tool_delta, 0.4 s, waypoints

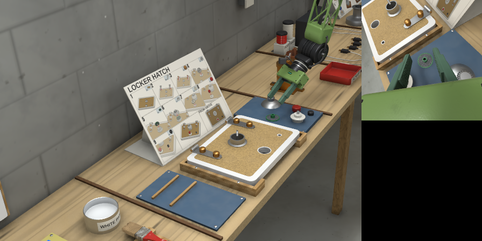R 301 889 1723, -65 63 -41, -54 0 84, 51. Base. Camera 979, -3 48 87, 100 7 0

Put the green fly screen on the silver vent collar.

R496500503500500500500 B500500500
